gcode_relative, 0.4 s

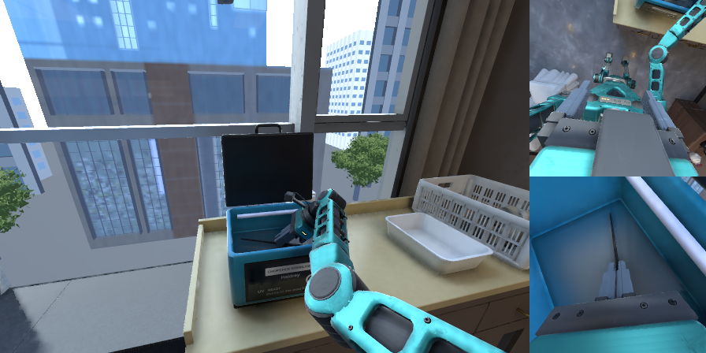R 658 -186 106, 34 57 -74, 91 -39 12, 6. L 283 23 592, 0 0 -100, 0 -100 0, 94. Camera 131 -20 522, 92 -20 -34, -21 -98 0

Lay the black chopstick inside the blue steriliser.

T1 G91 G1 X0.0 Y0.0 Z0.0 A0.0 B0.0 C0.0 S22.7
